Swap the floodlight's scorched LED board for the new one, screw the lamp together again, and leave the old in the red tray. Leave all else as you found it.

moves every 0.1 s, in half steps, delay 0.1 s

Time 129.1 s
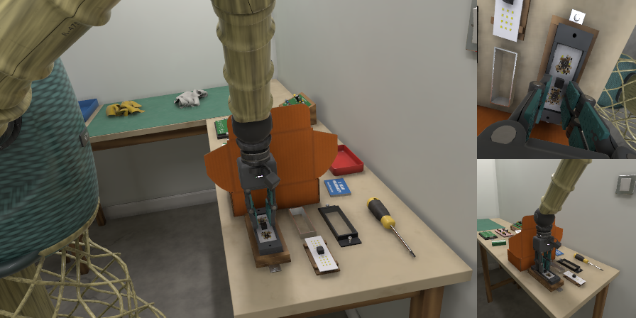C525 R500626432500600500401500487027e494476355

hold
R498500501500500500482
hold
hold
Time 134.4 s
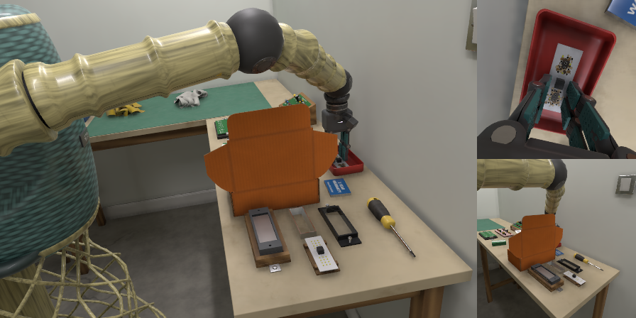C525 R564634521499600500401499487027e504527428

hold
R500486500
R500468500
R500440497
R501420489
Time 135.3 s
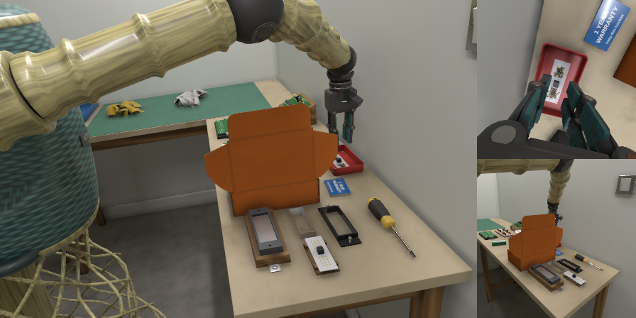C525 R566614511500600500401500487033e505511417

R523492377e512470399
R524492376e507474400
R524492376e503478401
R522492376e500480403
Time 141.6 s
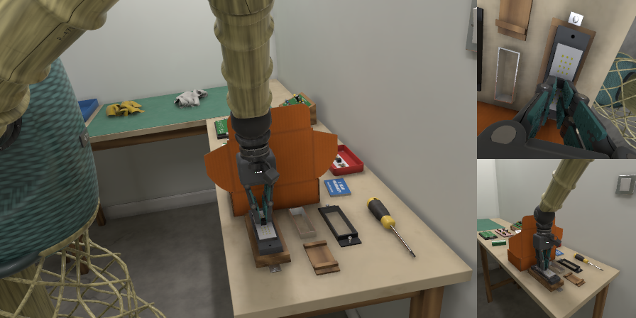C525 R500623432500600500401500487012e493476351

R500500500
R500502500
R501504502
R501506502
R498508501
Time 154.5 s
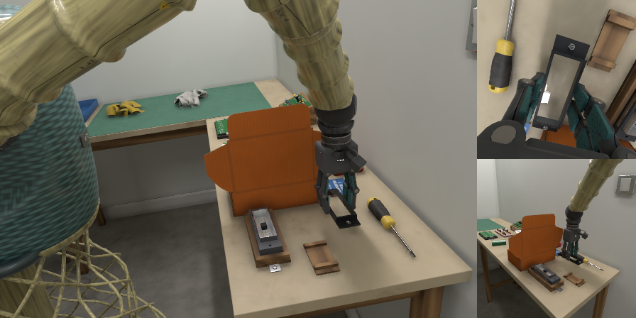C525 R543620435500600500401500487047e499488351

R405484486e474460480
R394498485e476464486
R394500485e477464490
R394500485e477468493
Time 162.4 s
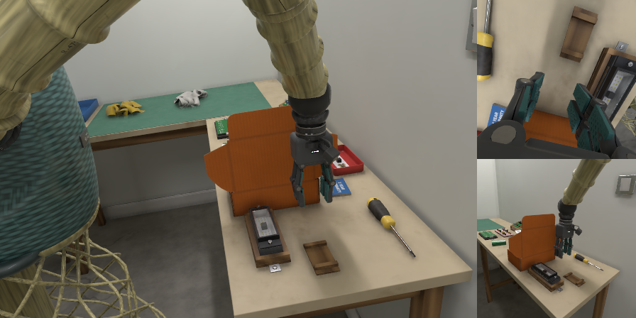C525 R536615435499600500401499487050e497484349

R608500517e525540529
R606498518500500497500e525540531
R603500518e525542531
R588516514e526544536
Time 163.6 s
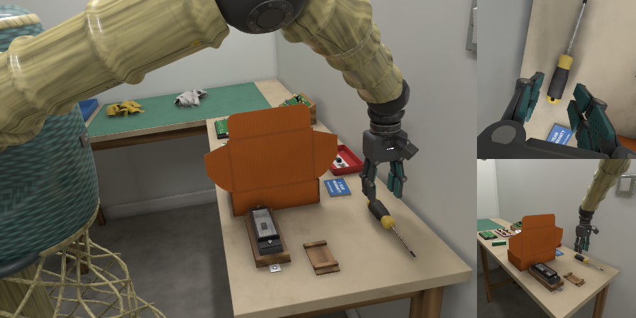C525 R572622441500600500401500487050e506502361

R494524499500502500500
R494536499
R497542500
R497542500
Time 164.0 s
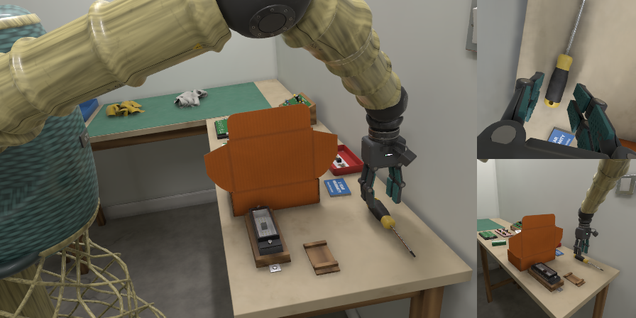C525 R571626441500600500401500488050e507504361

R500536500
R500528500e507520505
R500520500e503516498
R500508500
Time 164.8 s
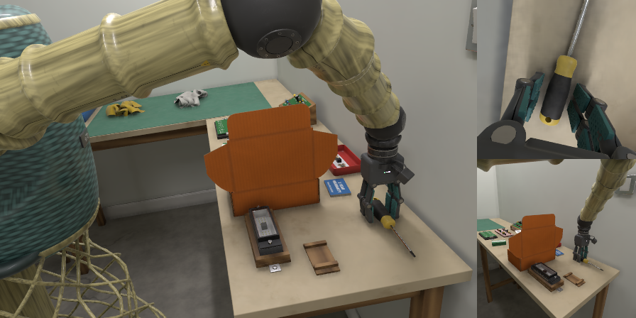C525 R571636441500600500401500489050e509509363

hold
hold
hold
R500486500499500498496
R499470498
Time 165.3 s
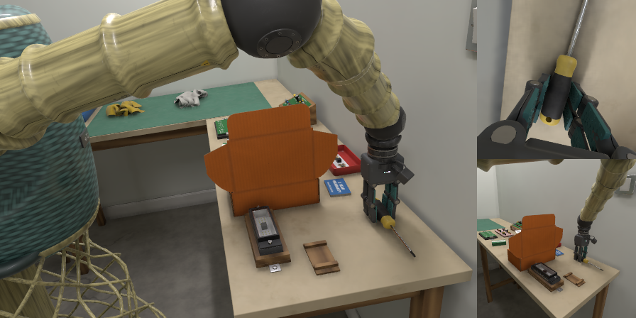C525 R571636441500600500401500489032e509509363

R490442497500496500500
R475424491501490502500e480454462
R447422478504480502500e471448434
R419434465507470502500e462448413
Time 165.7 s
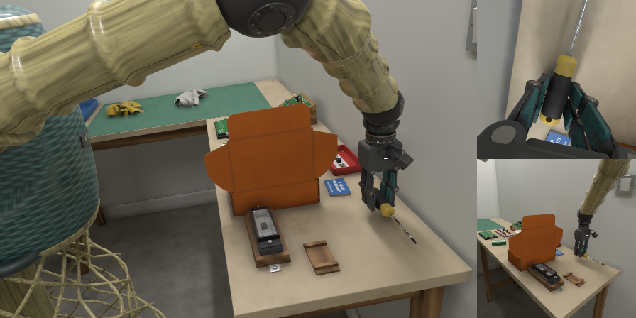C525 R568624440500600500401500486032e506502359

R400446457510466503500e457458401
R393454455509462505500e455470398
R392460453508460507500e453482399
R393462455508462507500
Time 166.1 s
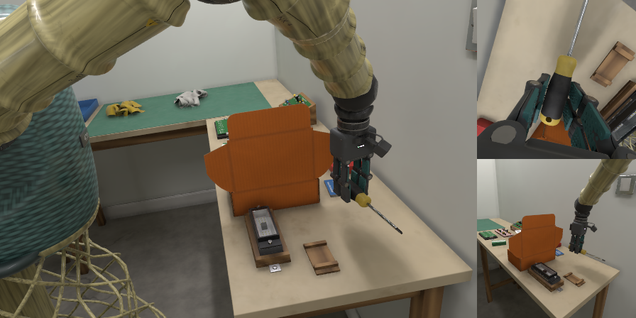C525 R548612431498600507408501461032e497491338

R391460456509462508500
R388462456507460509500e448500409
R385468461507458509500e451510416
R383474468509456511500e456514428
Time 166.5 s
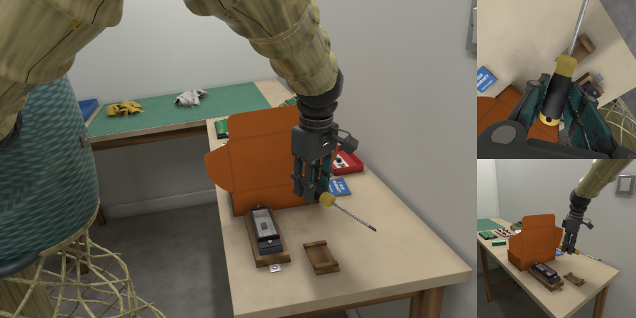C525 R521603419490599512426501433032e482490312

R383480478508456514500e464516442
R384488485507456515500e475520456
R383496491508454517500e485522468
R384502498506454518500e497522480
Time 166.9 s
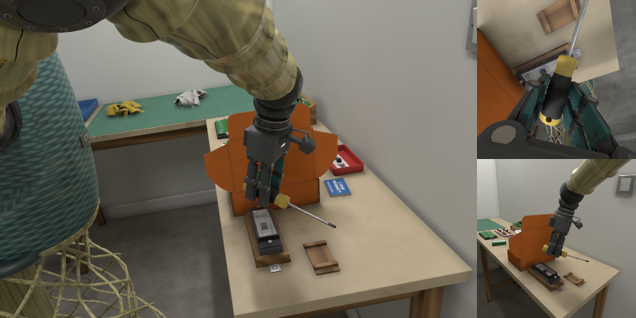C525 R498599415479597513448500415032e477492303

R383504501505456519500
R383506503505456519500
R383506503502454519500e523514520
R387508503502454522500
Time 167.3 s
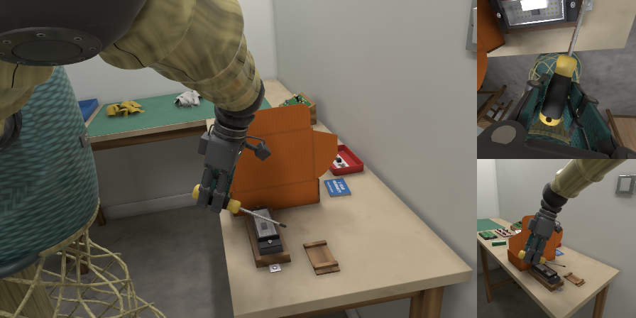C525 R473599414463593508479500402032e477495302

R414516504502460532500
R448522505498468540500
R495526507497482538500
R529526508496494531500
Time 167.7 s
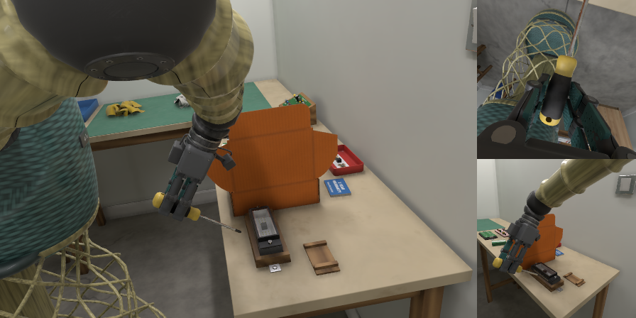C525 R454602415443582494510500400032e486501310

R541520506498498520500e525542519
R542516505499500508500e514526512
R541510506500500500500
R541500506501500494500
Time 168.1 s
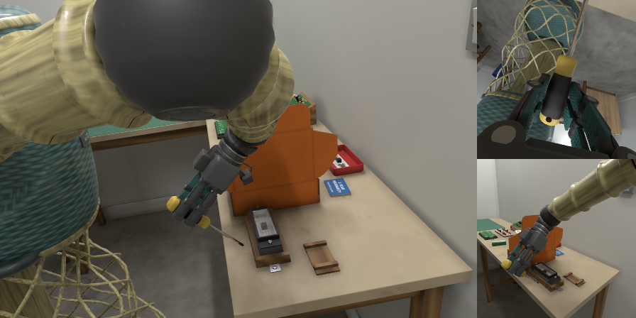C525 R462607416431572491512500401032e492510315

R541486506502500483500
R543474506503500472500
R546474507503502465500
R543480506504502463500
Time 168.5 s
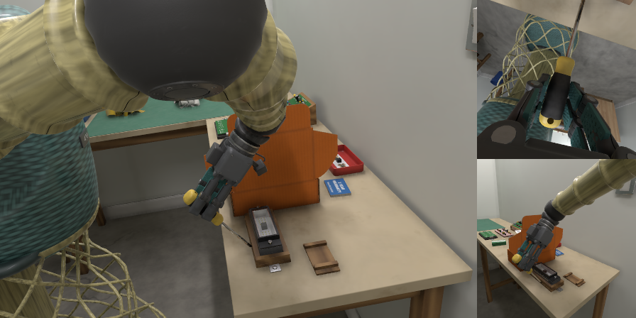C525 R471604417439579492513500401031e490505315

R542486505505500461500e477462487
R542488505503500459500e480466491
R542492505505500461500e481466495
R541496506505500461500e482466496
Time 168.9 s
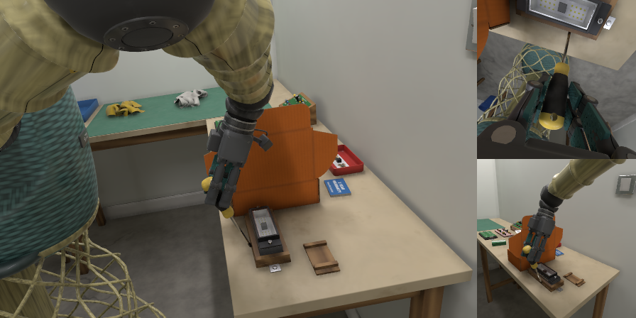C525 R479599418464593495513500401031e485496313

R541500506505500461500
R542504505506500462500
R531500504505500471500
R520494502502500480500
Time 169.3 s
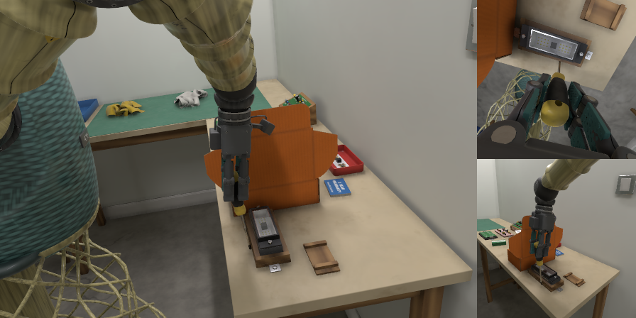C525 R488599419491600499513500401031e482489312

R508496504501500489500
hold
hold
hold
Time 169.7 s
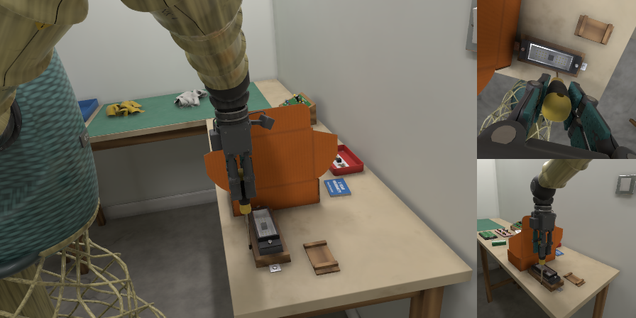C525 R491598420500600500513500401031e481487312

R500498500500500500490
R500500500
hold
hold
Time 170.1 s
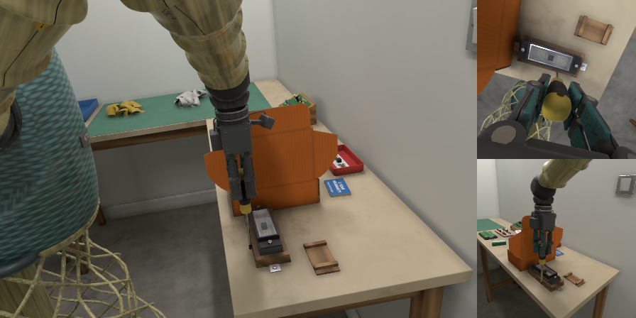C525 R491598420500600500513500401031e481487312

R500498500
R496488501
R493474501
R494452499e482484486
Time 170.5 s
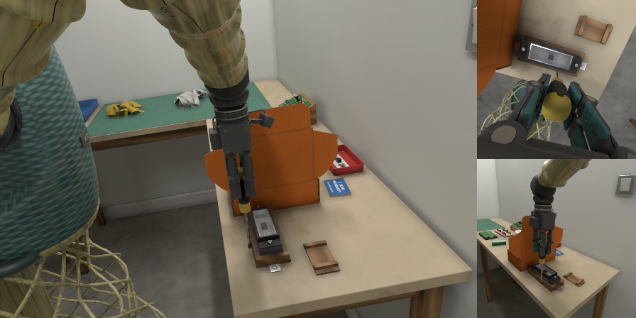C525 R491597420500600500513500401031e480486312

R499434498500502500500e474480483
R510434490500506500500e470480478
R524444481500512500500e469486474
R540468466498520501500e472500468
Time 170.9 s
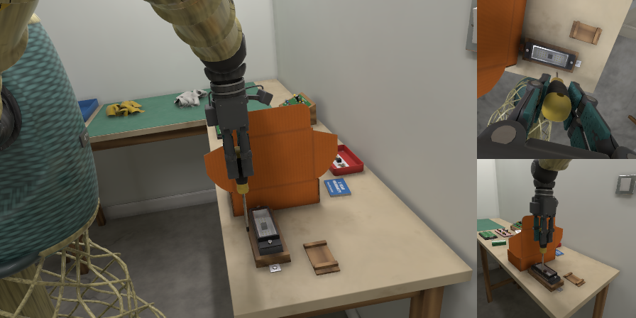C525 R492583418500600500509500400031e475482308

R546494458498524501500
R536508469500518500500
R519512485500510500500
R506508495
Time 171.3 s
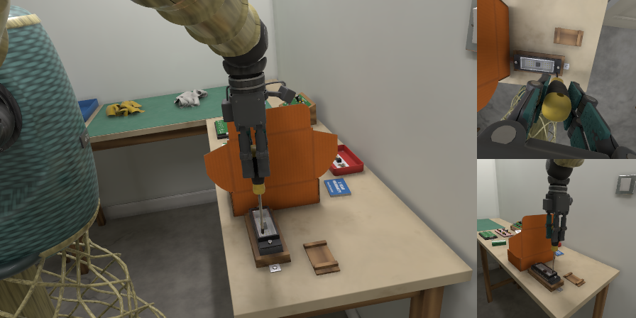C525 R500582411499600500495500400031e470484301

R501502502499502498500
R498498501
hold
hold
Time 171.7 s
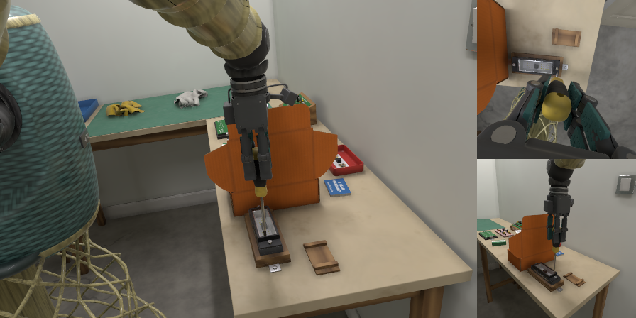C525 R500583410500600500493500400031e470484301

hold
hold
R500498503
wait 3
R501500502
R504504502
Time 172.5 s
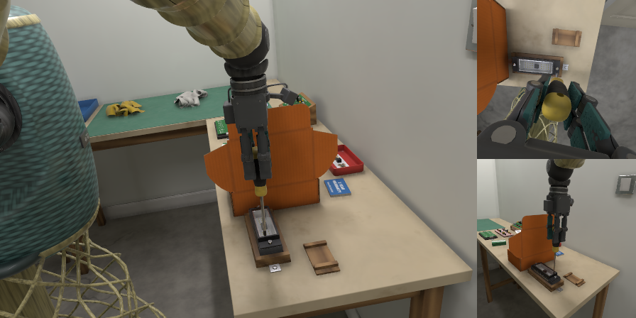C525 R500583411500600500493500400031e470484302

R507506502502498499500
R507506502
R506506501500500500500
R504506502
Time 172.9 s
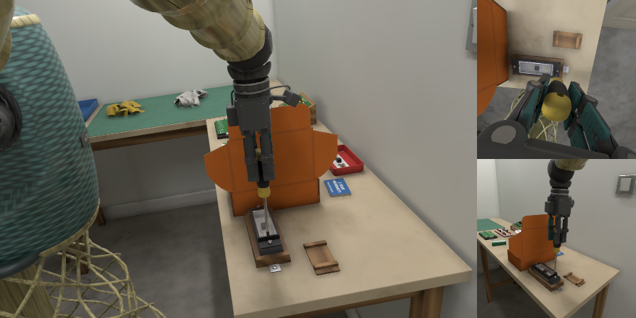C525 R502584411500600500494500400031e471484302

R502508503
R501510502
R500510500
R498510501
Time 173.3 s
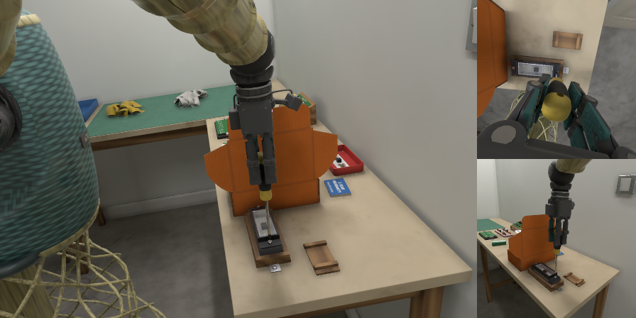C525 R503586411500600500494500400031e472485303

R498510501
R498498501
hold
hold
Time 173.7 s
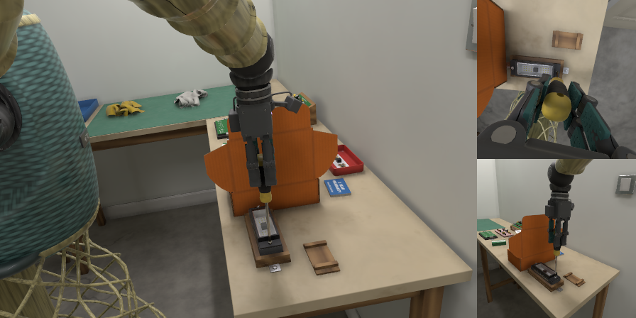C525 R502587411500600500494500400031e472485303

hold
hold
hold
hold
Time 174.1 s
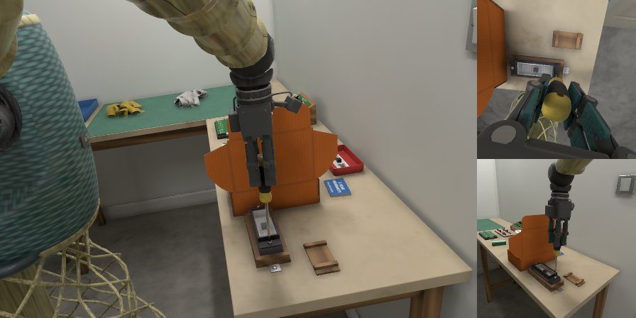C525 R502587411500600500494500400031e472485303

R500502500
R500506500
R498506501500510500500
R498508501501524502500
R500506500501540502500
R500506500501558502500
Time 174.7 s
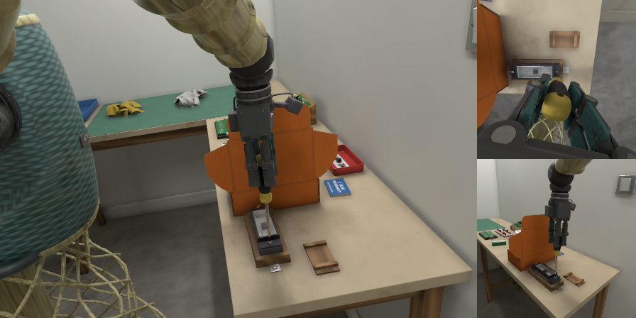C525 R503587411501600500481500402031e472484303

R500506500501568502500
R498506501501570502500
R498506501501570502500
R500506500501570502500
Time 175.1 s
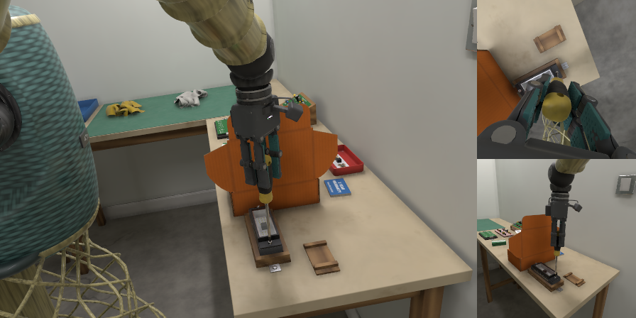C525 R503587411501600500436500423031e471479306

R500506500501570502500
R497506500501570502500
R497506500501570502500
R497504500501570502500
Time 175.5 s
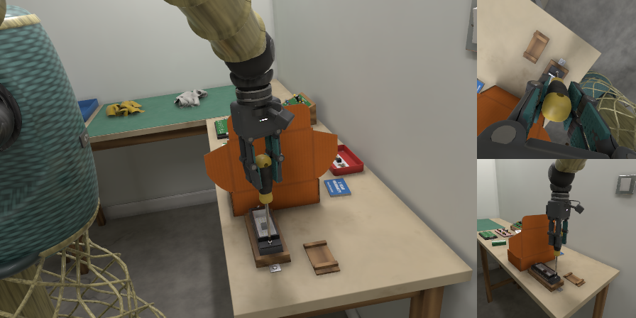C525 R503587410501600500406501466031e469473309

R498504501501570502500
R498506501501570502500
R498506501501570502500
R497506500502570503500
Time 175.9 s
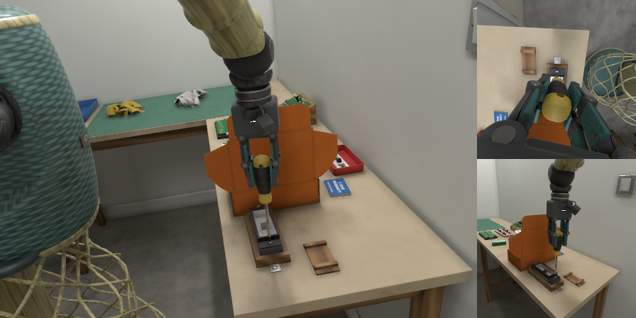C525 R503587410501600500402501518031e467466314

R497506500502570503500
R496506501500570503500
R497506502500570503500
R497506502501570504500
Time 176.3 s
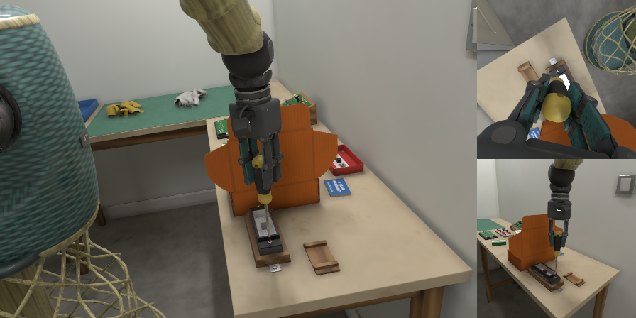C525 R502587410501600500424501565031e465458320

R497506502501570504500
R496506501502570503500
R496506501502570503500
R497506502501570504500
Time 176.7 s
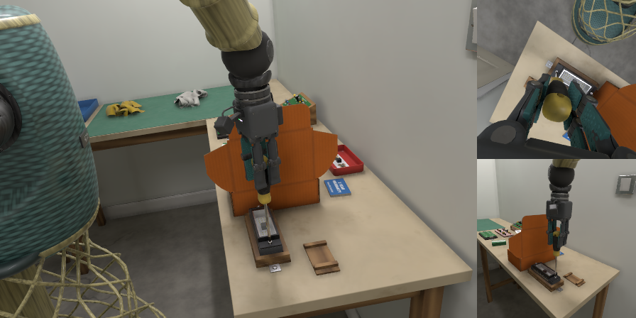C525 R502587410501600500468500595031e462449329

R498506504500570503500
R500506503500570503500
R498506501501570502500
R498506501501570502500
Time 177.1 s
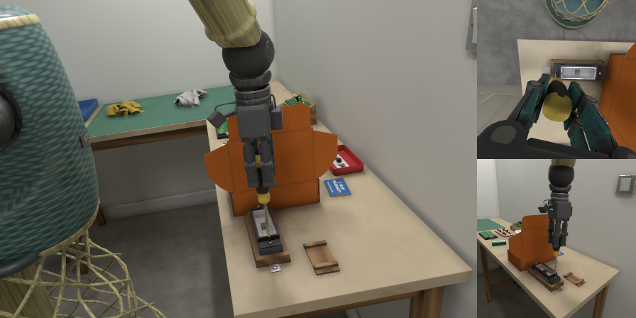C525 R502587410500600500520500598031e458441341

R498506501501570502500
R500506503498570501500
R500506503498570501500
R500506500498570501500
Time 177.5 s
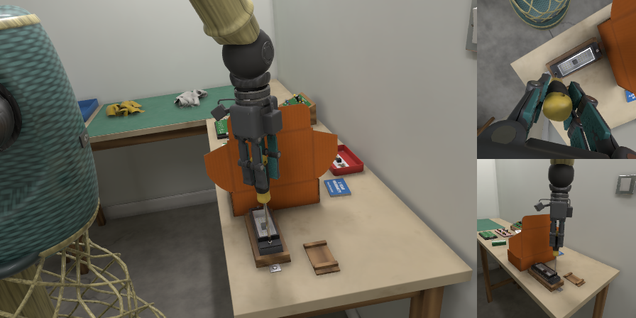C525 R502587411500600501567499574031e454434354

R500506500498570501500
R499506498498572501500
R499506498497570502500
R500506500497548502500
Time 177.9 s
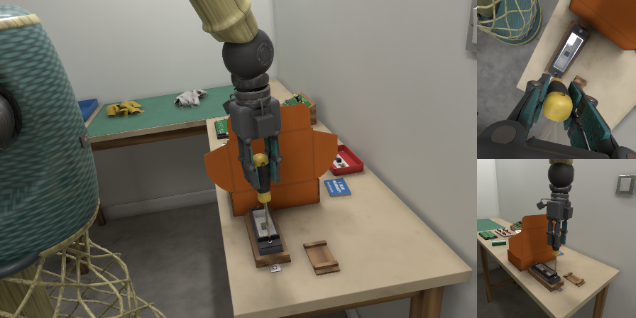C525 R502587411501600502595499530031e450429368

R497506500497520502500
hold
hold
R499490498498500501500
